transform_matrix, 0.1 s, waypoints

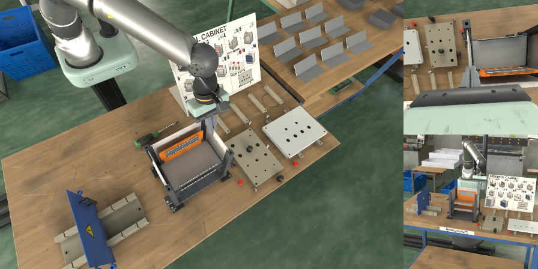R 688 257 213, 30 1 -96, 1 -100 0, 1. Base. Camera 933 60 750, -40 26 -88, 52 86 2
matrix: 0.955 0.012 0.295 0.688 0.010 -1.000 0.007 0.257 0.296 -0.004 -0.955 0.213; gripper: 0.001
base: 0.000 0.000 0.000

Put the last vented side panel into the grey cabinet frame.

matrix: 0.956 0.012 0.293 0.688 0.009 -1.000 0.010 0.257 0.293 -0.007 -0.956 0.212; gripper: 0.015
